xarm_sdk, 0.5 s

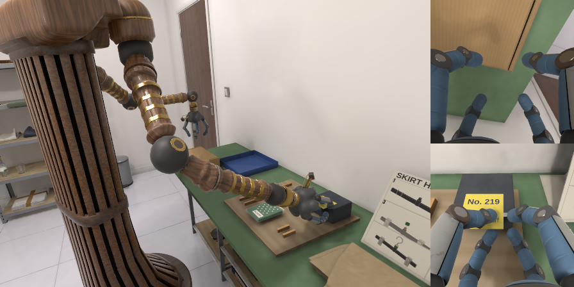R 462 -819 95, 78 -37 -50, -62 -48 -62, 30, tips 0 -25 179, 25 0 179, 0 25 179, -24 0 179. L 770 195 198, 6 5 -100, -63 77 0, 90, tips 0 55 179, 55 0 179, 0 -55 179, -55 0 179. Base. Camera -478 -1098 710, 71 63 -32, 64 -76 -8
right.set_servo_cartesian([462.4, -818.7, 95.3, -128.9, -37.5, -89.0])
right.set_gripper_position(131)
right.move_thumb(0.0, -25.0, 179.1)
right.move_index(24.7, 0.2, 179.1)
right.move_middle(0.4, 24.7, 179.1)
right.move_ring(-24.4, -0.3, 178.8)
left.set_servo_cartesian([770.3, 194.7, 198.0, 179.9, 4.2, -140.8])
left.set_gripper_position(390)
left.move_thumb(0.0, 54.8, 178.8)
left.move_index(54.7, 0.1, 179.1)
left.move_middle(-0.3, -54.5, 179.1)
left.move_ring(-54.7, 0.2, 179.0)
base.move(0.0, 0.0, 0.0)

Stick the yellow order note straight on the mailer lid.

right.set_servo_cartesian([465.1, -819.5, 95.5, -129.0, -37.6, -89.1])
right.set_gripper_position(90)
right.move_thumb(0.0, -20.0, 179.1)
right.move_index(19.7, 0.2, 179.1)
right.move_middle(0.4, 18.7, 179.1)
right.move_ring(-19.4, -0.3, 178.8)
left.set_servo_cartesian([770.3, 194.8, 197.9, 179.9, 4.2, -140.8])
left.set_gripper_position(392)
left.move_thumb(0.0, 54.9, 178.8)
left.move_index(55.1, 0.1, 179.2)
left.move_middle(-0.3, -54.5, 179.5)
left.move_ring(-54.9, 0.4, 179.4)
base.move(-0.2, 0.0, 0.0)
